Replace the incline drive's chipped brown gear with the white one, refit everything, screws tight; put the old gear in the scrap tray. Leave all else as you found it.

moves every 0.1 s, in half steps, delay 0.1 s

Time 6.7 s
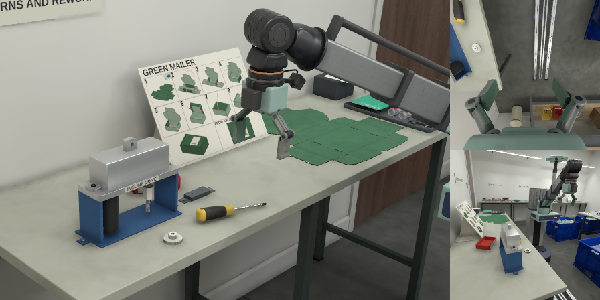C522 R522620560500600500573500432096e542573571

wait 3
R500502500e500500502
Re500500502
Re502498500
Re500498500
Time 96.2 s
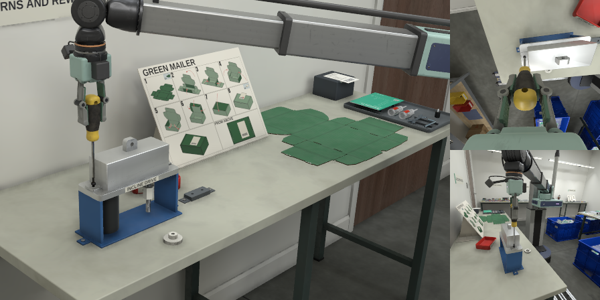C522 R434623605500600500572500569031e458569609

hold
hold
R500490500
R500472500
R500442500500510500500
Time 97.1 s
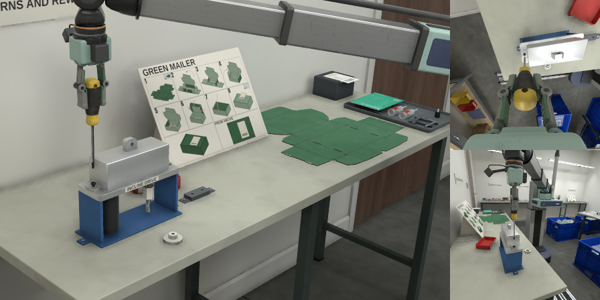C522 R434612605500600500578500563031e459559609

R600442549500558500500
R628488563500558500500
R641520570500558500500
R648542573500558500500
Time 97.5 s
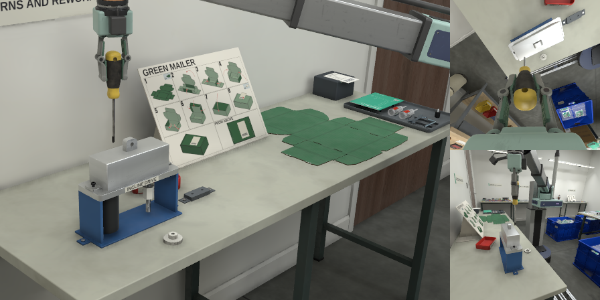C522 R448600612500600500593500536031e472549615

R648552573500558498500
R648554573500558498500
R647554571500558498500
R648556573500560500500
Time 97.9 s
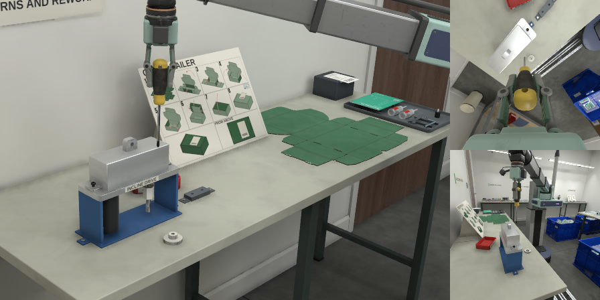C522 R471608624500600500600500504031e496556626

R648556573500560500500
R648556573500558500500
R648556573500558498500
R646556573500558498500
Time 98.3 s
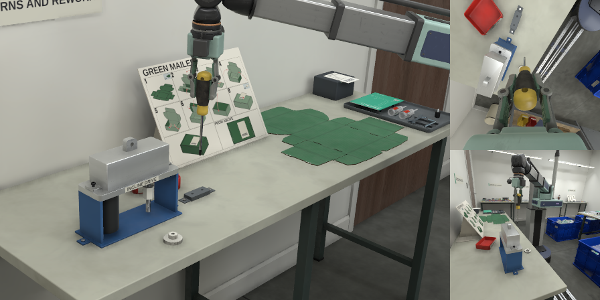C522 R495617635499600500596501471031e520564636

R644558572500558498500
R639568569500558498500
R630578563502558500500
R610590553502558500500
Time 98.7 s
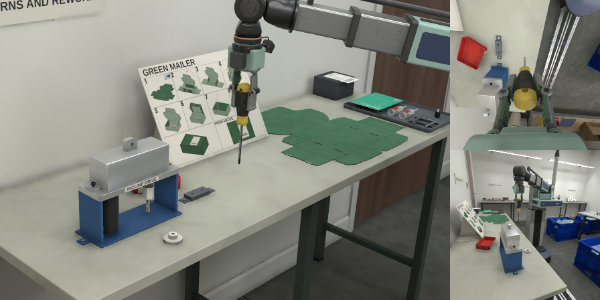C522 R519626647500600499582500442031e543573646

R586598540502556500500
R556600528500548498500
R533596517500536498500
R515584507500522500500
